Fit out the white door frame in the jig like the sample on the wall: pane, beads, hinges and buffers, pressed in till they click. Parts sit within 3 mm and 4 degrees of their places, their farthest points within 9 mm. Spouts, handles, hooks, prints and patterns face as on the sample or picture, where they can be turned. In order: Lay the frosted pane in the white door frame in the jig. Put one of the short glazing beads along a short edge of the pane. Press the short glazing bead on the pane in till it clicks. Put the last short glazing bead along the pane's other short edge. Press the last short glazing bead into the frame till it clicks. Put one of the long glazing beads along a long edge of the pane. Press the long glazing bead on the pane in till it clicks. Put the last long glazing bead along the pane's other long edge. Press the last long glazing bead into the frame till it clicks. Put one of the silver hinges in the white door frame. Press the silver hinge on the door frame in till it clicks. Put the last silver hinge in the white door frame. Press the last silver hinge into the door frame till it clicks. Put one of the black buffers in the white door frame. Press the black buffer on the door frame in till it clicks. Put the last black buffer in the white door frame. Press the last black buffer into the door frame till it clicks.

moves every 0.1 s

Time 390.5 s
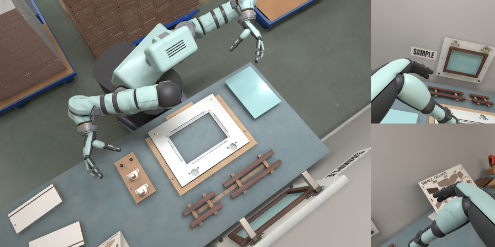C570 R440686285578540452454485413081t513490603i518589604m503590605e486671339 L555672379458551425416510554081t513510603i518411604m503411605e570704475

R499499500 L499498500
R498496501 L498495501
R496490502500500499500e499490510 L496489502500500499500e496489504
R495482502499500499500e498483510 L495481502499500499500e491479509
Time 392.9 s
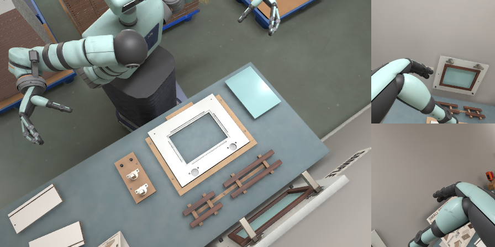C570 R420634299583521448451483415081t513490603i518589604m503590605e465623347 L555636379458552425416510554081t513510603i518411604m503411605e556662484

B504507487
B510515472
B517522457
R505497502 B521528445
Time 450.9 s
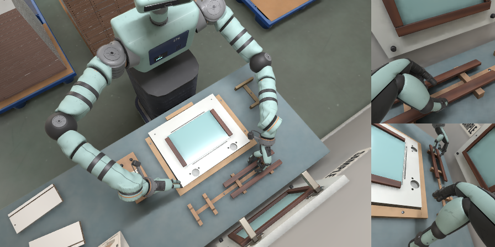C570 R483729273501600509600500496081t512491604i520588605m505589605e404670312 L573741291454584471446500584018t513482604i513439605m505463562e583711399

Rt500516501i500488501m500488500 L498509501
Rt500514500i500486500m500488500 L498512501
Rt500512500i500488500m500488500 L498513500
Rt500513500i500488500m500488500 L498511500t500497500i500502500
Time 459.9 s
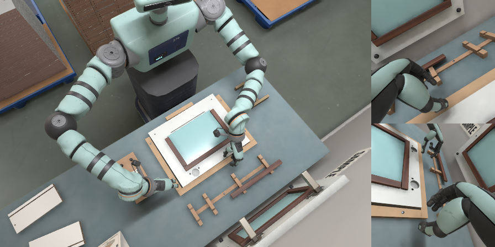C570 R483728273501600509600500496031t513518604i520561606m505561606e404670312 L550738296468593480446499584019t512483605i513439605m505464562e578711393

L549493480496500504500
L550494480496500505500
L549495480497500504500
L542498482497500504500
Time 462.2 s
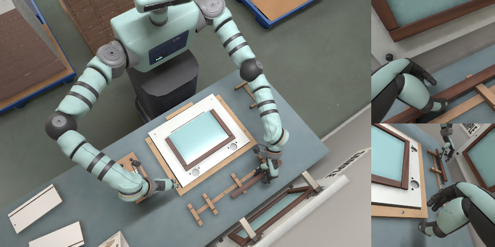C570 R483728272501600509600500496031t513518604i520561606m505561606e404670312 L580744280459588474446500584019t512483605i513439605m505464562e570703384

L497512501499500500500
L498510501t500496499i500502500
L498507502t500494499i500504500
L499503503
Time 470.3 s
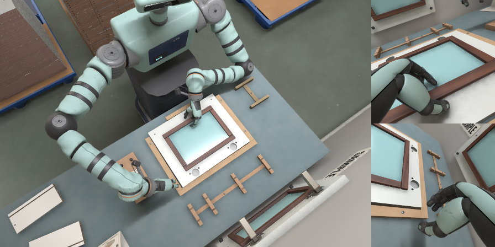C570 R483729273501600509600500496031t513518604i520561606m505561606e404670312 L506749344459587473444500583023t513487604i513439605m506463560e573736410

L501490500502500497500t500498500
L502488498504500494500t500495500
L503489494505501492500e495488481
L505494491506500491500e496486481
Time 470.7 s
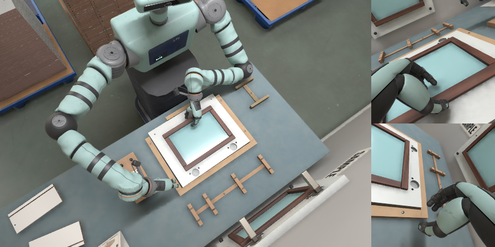C570 R483728273501600509600500496031t513518604i520561606m505561606e404670312 L507745343466591478445500583020t513484604i513439605m506463562e571733404

L505499492505500492500e495491486
L503503496503500495500e497497494
L501506499501500498500
L500507501500500499500
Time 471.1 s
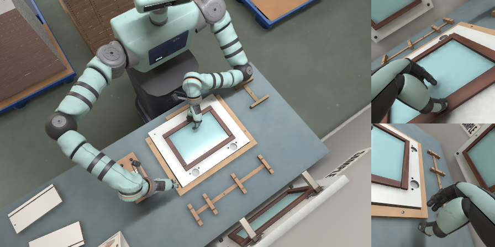C570 R483728273501600509600500496031t513518604i520561606m505561606e404670312 L509746340474595483445500583019t513483604i513439605m506463562e569731400

L500509502
L500510501t499500501
L500510499t498501501
Lt497501501
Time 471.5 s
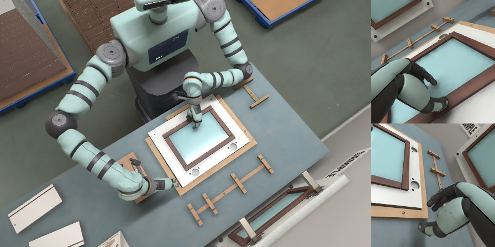C570 R483728273501600509600500496031t513518604i520561606m505561606e405670312 L509747341473595483445500583018t515482604i513439605m506463562e569731401

hold
Lt496501502
hold
L499508500t495501502
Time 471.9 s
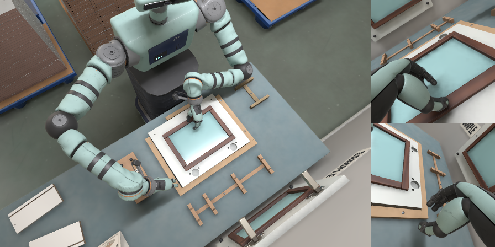C570 R484728273500600509600500496031t513518604i520561606m505561606e405671312 L509747340473595484445499584019t515482605i513439605m506463562e569731401

L499504500
L499498500t494501500
L499489500t494501500
L499483502t495501499
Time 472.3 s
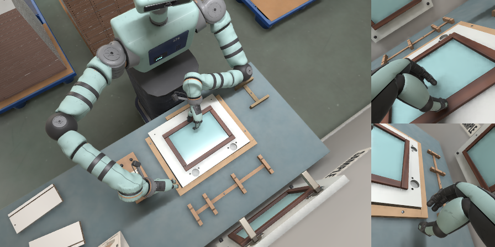C570 R483729272500600509600500496031t513518604i520561606m505561606e404671312 L509745340474595484445499583019t510483605i513439605m506463562e569731400

R500497503 L499484503t501500499
L500489503t503500499
hold
Lt502500500
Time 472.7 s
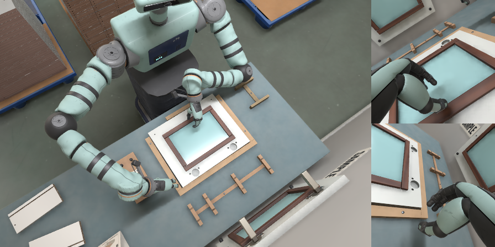C570 R483728273501600509600500496031t513518604i520561606m505561606e404670312 L509740340474595483445500583019t512483604i513439605m506463562e568730398

L500499501
hold
R500495502 L500496502
R500488502499500500500e499504500 L500489502e498493504
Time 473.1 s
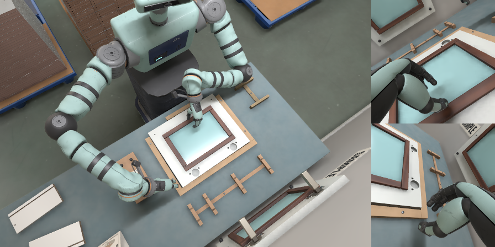C570 R483728272501600509600500496031t513518604i520561606m505561606e404670312 L509740340474595483445500583019t512483605i513439605m506463562e568729398

R500480502e498505501 L500480502499500500500e494487509
R499474503e500501502 L499474502e490484511
R499472503e502499502 L499472503e488486510
R500476502e504496502 L500476502e490486510
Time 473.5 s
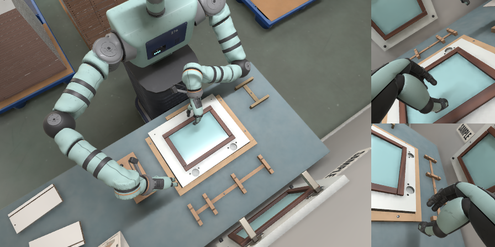C570 R483717273501600508600500496031t512518604i520561606m505561606e403670313 L509729340474595482445501583019t512483605i513439605m506463562e564723402

R501481501e505494502 L500481501e491486510
R502482500e505494502 L501482501e490487510
R501482500e506495502 L501481501e488489511
R500482502e506496503 L500482501e485492512
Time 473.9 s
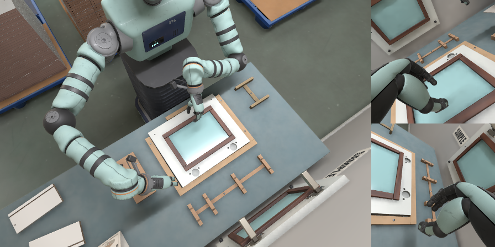C570 R483709273501600508600500496031t512518604i520561606m505561606e404667315 L509721340474595482445501583019t512483605i513439605m506463562e559718406

R500487502500500500500e507498503 L500486502500500500500e482495514
Re507504502 Le480503514
R501499501 L501499501500500500500
Le495505501
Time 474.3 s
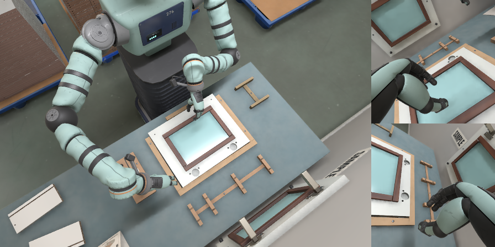C570 R483706273501600509600500496031t512518604i520561606m505561606e406667316 L509718340474595483445500583019t512483605i513439605m506463562e552718411

hold
hold
hold
R500499503501501500500
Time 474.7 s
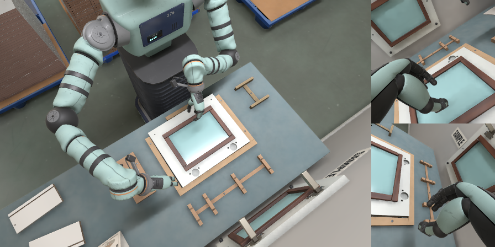C570 R484706272501600509600500496031t512518604i520561606m505561606e406667316 L509718340474595482445500583019t512483605i513439605m506463562e551719411

R500504505503503499500e501511501
R500510509505506497500e496521504
R498516511508509495500e493529507
R493519512511513494500e489536511
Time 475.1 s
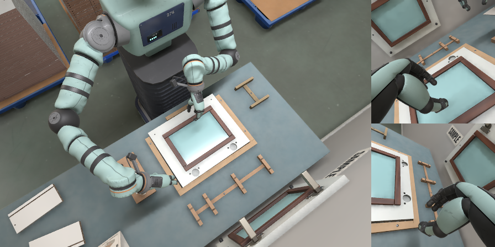C570 R483711275506598517599496487031t512518604i520561606m505561606e404675318 L509718340474595482445500583019t512483605i513439605m506463562e551718411

R486522512514517493500e485542517
R476523509515522493500e480545524
R466522505515525493500e476544530
R457521502514527494500e474540535
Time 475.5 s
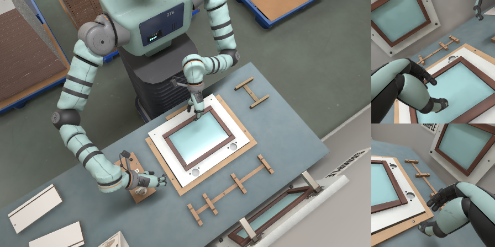C570 R474721279525591533589492455031t512518604i520561606m505561606e394694328 L509718340474595482445500584019t512483605i513439605m506463562e551719411

R449519500512528495500e473534538
R446515500510527496500e474526538
R449512501509524498500e478519534
R459508501506518499500e484512526
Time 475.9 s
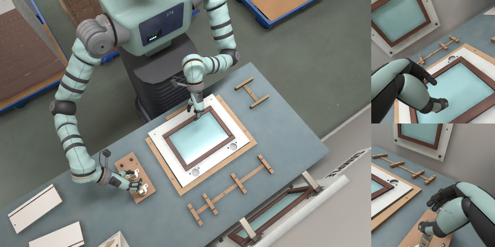C570 R451729279545583534563498422031t512518604i520561606m505561606e382706345 L509718340474595482445501584019t512483605i513439605m506463562e552718412

R474504501503511500500e491507516
R489500501502505500500
R498499501
hold
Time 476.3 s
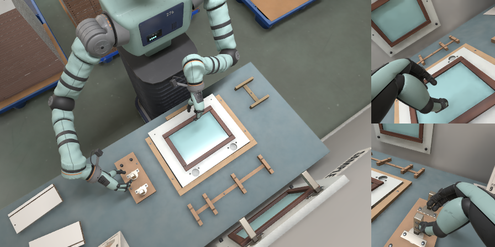C570 R444731278549581532554500416031t512518604i520561606m505561606e379708350 L509718340474595482445500583019t512483605i513439605m506463562e552718411

hold
R502500502499500501500 L505498503e507498501
R504504503 L512498506500500501500e515496505
R506509503 L521499508499500502500e521497512
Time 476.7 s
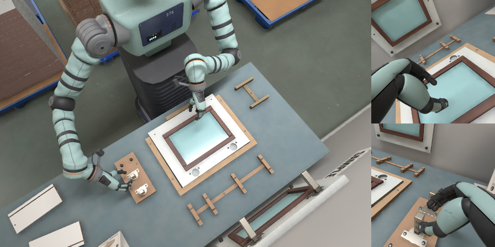C570 R445732279548582531554500416031t512518604i520561606m505561606e380709350 L511718341474595482445500583019t512483605i513439605m506463562e555718413

R507513504 L529499510498500502500e525499519
R507516504 L538499513498500503500
R505516504499499501500 L544499515498500503500
R503513503 L546499516498500503500
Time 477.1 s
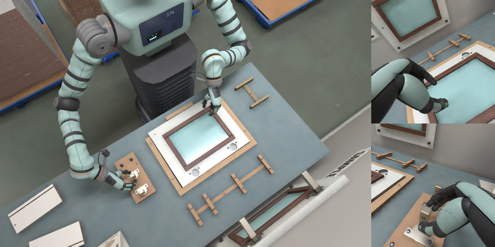C570 R447739280547582531555500416031t512518604i520561606m505561606e383712351 L527718346470593479445500583019t512483605i513439605m506463562e567717424

R502511502500500500500t500502501i500495500m500497500 L547499516498500503500
R501507502t500504501i500493500m500494500 L547500516498500503500
R501503502t500504500i500493499 L547500516498500503500
Rt500506500i500493500m500494500 L547499516498500503500
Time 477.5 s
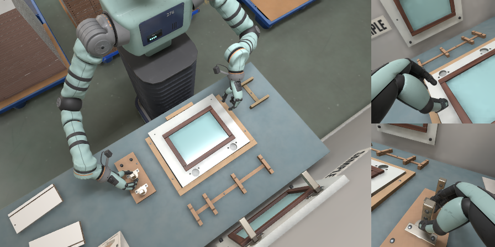C570 R448743280547582531555500416023t513521605i520555606m505557606e384714352 L548718352465591477445500584019t512483605i513439605m506463562e578715442

Rt500505500i500494500m500494500 L547499516498500503500
Rt500505500i500495500m500494500 L547500516498500503500e509493532
Rt500505500i500493500m500494500 L545500515498500503500e506494528
Ri500496500m500494500 L539500513499500503500e504494522
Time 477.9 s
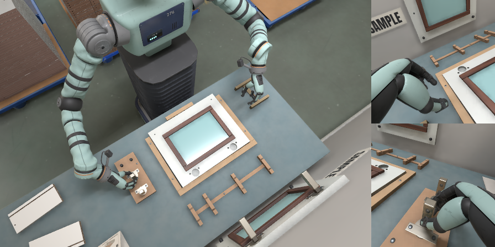C570 R448743280547582531555500416012t513525605i520549606m505550606e384714352 L569718359460588474445500584019t512483605i513439605m506463562e583711457

Rt500500499i500499499m500494499 L532499511499500502500e503495516
Rt501507498i499496498m500497498 L523499508499500501500
Rt501513496i499494497m500497497 L514499506
Rt501517495i499492498m500495497 L507499504
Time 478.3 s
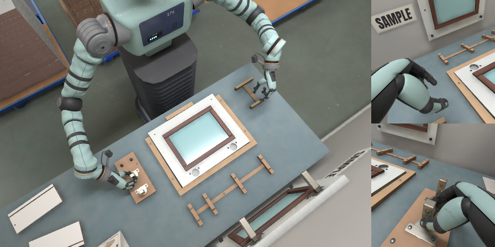C570 R448744280547582531555500416011t513525605i520548606m505548605e384714352 L580718362458587473446500584019t512483605i513439605m506463562e584709463

Ri499492497
Ri498492497m499494497
hold
Rt502515495
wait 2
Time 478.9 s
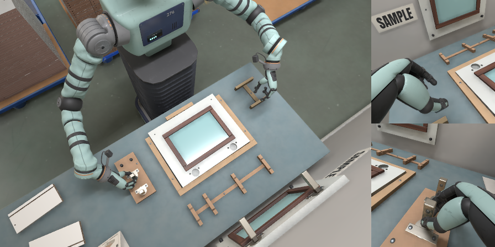C570 R448744280547582531555500416009t512526604i520548606m505548605e384714352 L581718362458587473446500584019t512483605i513439605m506463562e584709463

R499498500 L499499500
hold
hold
hold
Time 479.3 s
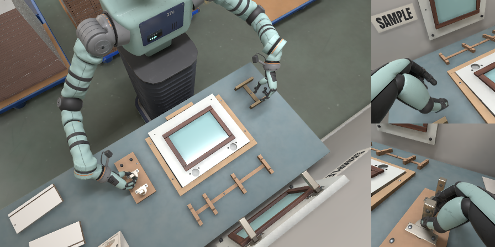C570 R448744280547582531555500416010t513526604i520548606m505548605e384714352 L580719362458587473446500584019t512483605i513439605m506463562e584709462

R500496501
R500493501
R500490501
R501487502
